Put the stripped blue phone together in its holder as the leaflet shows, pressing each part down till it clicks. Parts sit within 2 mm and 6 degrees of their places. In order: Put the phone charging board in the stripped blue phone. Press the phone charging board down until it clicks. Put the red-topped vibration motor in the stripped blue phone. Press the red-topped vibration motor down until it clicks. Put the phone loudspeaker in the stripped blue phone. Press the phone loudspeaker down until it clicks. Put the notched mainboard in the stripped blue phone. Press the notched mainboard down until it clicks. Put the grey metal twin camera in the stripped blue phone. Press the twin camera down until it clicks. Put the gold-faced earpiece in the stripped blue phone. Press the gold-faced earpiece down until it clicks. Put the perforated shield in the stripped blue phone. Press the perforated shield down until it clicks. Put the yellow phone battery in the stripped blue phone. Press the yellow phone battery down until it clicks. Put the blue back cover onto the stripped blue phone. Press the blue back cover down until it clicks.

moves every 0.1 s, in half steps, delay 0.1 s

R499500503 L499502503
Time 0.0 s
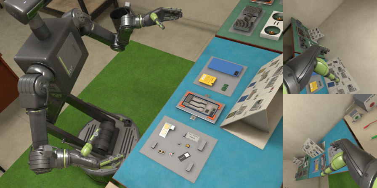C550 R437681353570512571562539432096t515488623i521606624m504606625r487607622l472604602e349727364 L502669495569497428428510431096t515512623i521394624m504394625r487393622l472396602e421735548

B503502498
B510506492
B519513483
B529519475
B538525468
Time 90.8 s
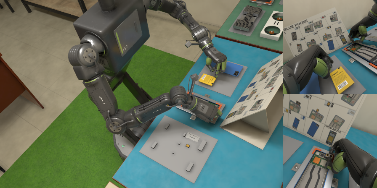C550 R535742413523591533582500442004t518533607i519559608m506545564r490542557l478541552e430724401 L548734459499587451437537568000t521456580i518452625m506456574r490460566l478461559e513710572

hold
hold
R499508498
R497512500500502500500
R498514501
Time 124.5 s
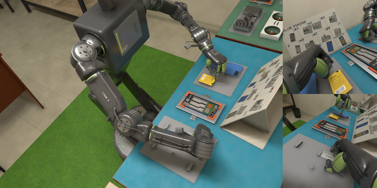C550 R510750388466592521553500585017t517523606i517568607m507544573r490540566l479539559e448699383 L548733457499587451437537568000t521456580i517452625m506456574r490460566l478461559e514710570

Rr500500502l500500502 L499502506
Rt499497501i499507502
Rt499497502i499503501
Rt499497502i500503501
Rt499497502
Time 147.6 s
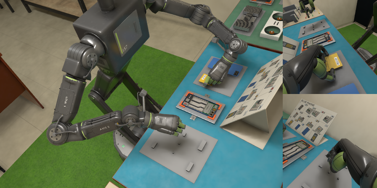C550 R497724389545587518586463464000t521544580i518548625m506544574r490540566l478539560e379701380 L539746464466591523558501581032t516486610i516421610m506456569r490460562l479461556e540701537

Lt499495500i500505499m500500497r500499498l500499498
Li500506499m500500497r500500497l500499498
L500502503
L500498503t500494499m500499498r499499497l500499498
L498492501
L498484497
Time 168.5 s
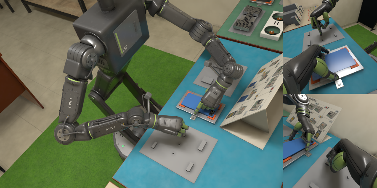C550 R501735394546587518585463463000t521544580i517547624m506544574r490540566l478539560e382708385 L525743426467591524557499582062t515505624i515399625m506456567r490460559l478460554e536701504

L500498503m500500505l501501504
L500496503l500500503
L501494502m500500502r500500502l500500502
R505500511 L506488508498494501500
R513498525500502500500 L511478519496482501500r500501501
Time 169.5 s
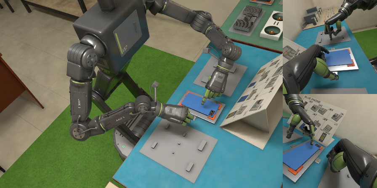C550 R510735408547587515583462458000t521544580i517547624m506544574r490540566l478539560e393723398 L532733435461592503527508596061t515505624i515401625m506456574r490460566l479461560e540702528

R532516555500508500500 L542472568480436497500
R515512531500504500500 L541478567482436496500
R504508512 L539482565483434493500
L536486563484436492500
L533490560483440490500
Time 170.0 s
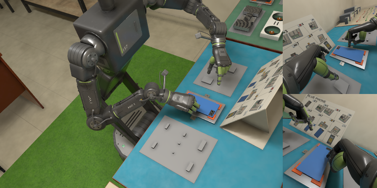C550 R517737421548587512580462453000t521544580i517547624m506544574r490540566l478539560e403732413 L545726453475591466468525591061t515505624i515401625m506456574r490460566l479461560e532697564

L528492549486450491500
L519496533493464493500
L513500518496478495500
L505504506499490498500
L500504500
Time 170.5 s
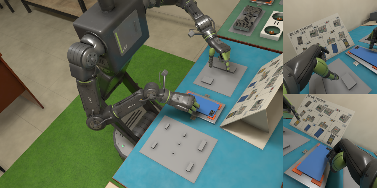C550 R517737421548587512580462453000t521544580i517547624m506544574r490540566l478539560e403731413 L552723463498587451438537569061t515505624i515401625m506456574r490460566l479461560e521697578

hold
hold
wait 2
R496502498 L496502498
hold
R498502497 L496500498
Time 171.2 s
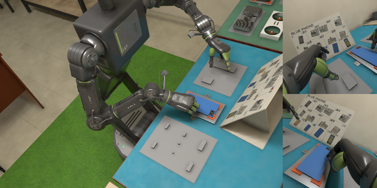C550 R517737421548587512580462453000t521544580i517547624m506544574r490540566l478539560e403731412 L552724463498587451437537569061t515505624i515401625m506456574r490460566l479461560e520698578

hold
hold
R503504508e509500499
R510506517
R516508526
R519512530
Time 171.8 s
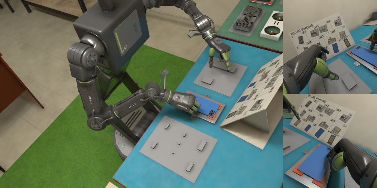C550 R519738422548587512580462453000t521544580i517547624m506544574r490540566l478539560e404732413 L552723463498587451437537569061t515505624i515401625m506456574r490460566l479461560e520698578

R515514524
R508516514
R500520507
R497522502
R496524501
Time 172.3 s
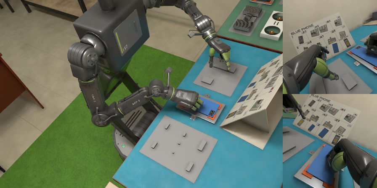C550 R522741428548587512580462453000t521544580i517547624m506544574r490540566l478539560e407733418 L552723463498587451437537569061t515505624i515401625m506456574r490460566l479461560e520698578

R496530501
R496536501i500501500
R496538498i500501500
R497538500
hold
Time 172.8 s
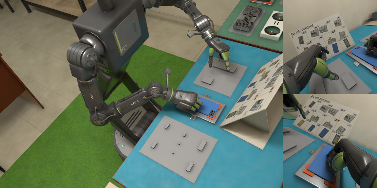C550 R522742428551585511579460454000t521544580i517549625m506544574r490540566l478539560e406734419 L552723464498587451438537569061t515505624i515401625m506456574r490460566l479461560e520698578

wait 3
R497536500
R499528498
R500518497
R499504496
R497488492502500506500i499501500
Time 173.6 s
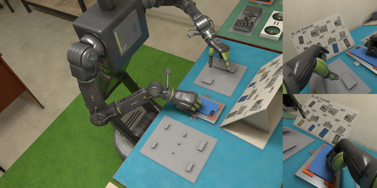C550 R522742428550586511579460453000t521544580i517549625m506544574r490540566l478539560e406734419 L552723464498587451438537569061t515505624i515401625m506456574r490460566l479461560e520698578

R488478479
R478474466i499502501e490488463
R474484467i500502501e484486464
R479490474i500501500e486490473
R488496487e492494486
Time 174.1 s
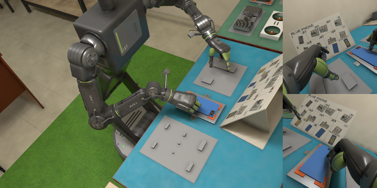C550 R518737422547587512580463453000t521544580i517548625m506544574r490540566l478539560e404732413 L552723463498587451437537569061t515505624i515401625m506456574r490460566l479461560e520698577

R496500495e501498494
Re503500498
hold
R496500498
R491492487i500502501
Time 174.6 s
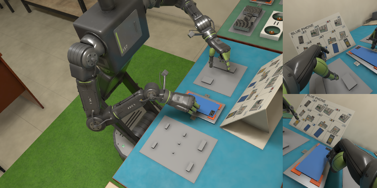C550 R517737420547587512580463453000t521544580i518546624m506544574r490540566l478539560e403731411 L552723463498587451437537569061t515505624i515401625m506456574r490460566l479461560e520698578

R481484474500498500500
R469474453499494498500
R459466436499492498500
R450462423500490500500
R446466418500490500500
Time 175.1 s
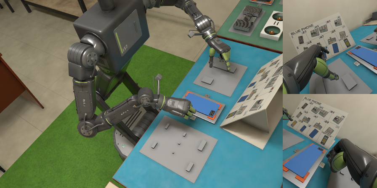C550 R510730409547587514582462457000t521544580i518548624m506544574r490540566l478539560e397726401 L552723463498587451437537569061t515505624i515401625m506456574r490460566l479461560e520698578

R447474420500490500500
R451482425500492500500e433406430
R461490442500494500500e449420450
R475496461502496499500
R487500482
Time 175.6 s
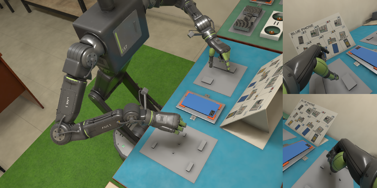C550 R498724390546587517585462463000t521544580i518548625m506544574r490540566l478539560e380704382 L552723463498587451438537569061t515505624i515401625m506456574r490460566l479461560e520698578

hold
hold
hold
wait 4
Rt500500502i499503501m500500501
Rt499498518i498518504m500500512r500499505l500500501
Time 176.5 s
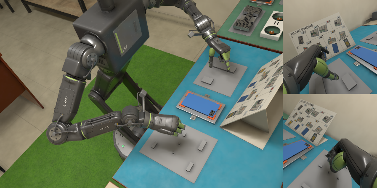C550 R497724389546587518585462463000t521544580i518548625m506544574r490540566l478539560e378701381 L552723463498587451437537569061t515505624i515401625m506456574r490460566l479461560e520698578

Rt497481538i500538504m499509531r499501525l501498514
Rt495458541i502545501m498537547r497528550l499510538
Rt495448525i504541496m498559538r497554549l495543547
Ri504524495m499546519r498564529l493565528
Rt499479498m500528502r500539507l496552506
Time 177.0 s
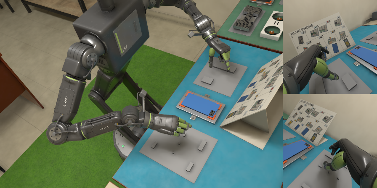C550 R497724389546587518585462463061t516509625i518594627m504575623r488562615l477548598e378701381 L552723463498587451437537569061t515505624i515401625m506456574r490460566l479461560e520698578

Rm500512499r501518498l499526494
Rr500507499l501508497
Rr500505499l500504498
Rl499503498
hold
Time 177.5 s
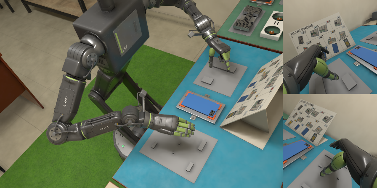C550 R497724389546587518585462463096t515488623i521601626m504606625r488606622l473602604e378701381 L552723463498587451437537569061t515505624i515401625m506456574r490460566l479461560e520698578

Rl499504498
hold
hold
hold
hold
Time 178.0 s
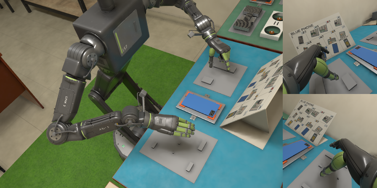C550 R497724389546587518585462463096t515488623i521601626m504606625r488607621l472604602e378701381 L552723463498587451437537569061t515505624i515401625m506456574r490460566l479461560e520698578

hold
hold
hold
hold
hold
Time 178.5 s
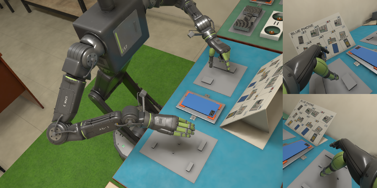C550 R497724389546587518585462463096t515488623i521601626m504606625r488607621l472604602e378701381 L552723463498587451437537569061t515505624i515401625m506456574r490460566l479461560e520698578

done
